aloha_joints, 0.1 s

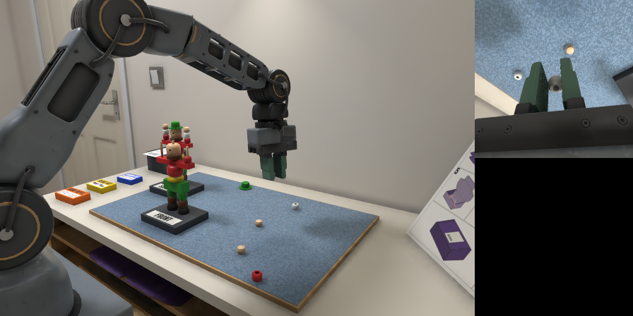R joints 13 29 86 -7 66 -72, 541 -131 149, -5 -11 -99, -88 47 -1, 18. Torso joints 424. Base. Camera -65 -521 382, 75 61 -26, 63 -78 -2
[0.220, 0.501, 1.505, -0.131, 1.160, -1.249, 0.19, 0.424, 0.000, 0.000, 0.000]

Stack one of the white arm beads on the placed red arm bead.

[0.143, 0.377, 1.612, -0.124, 1.191, -1.214, 0.15, 0.424, 0.000, 0.000, -0.001]
